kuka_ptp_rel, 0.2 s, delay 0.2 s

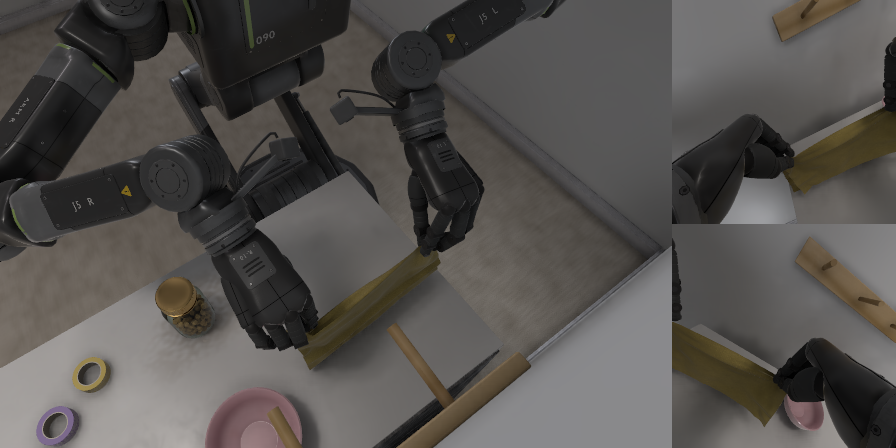R joints 70 62 -49 124 45 -75 57, 543 -246 133, 26 9 -96, 97 -1 26, 0, tips 13 48 122, 22 48 125, 1 51 126, -13 47 122, -28 49 109. L joints 110 19 -98 111 42 -75 105, 544 -55 133, 26 -25 -93, -96 0 -27, 0, tips 15 -40 125, 22 -52 126, 4 -49 125, -13 -47 121, -28 -49 109. Torso joints 168. Camera 725 -305 660, -45 27 -85, 57 82 -3

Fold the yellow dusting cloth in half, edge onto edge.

R: PTP_REL {A1 -0.49, A2 0.27, A3 0.18, A4 0.32, A5 -1.05, A6 0.86, A7 0.55}
L: PTP_REL {A1 0.00, A2 -0.24, A3 -0.23, A4 0.28, A5 -1.25, A6 -0.57, A7 0.38}
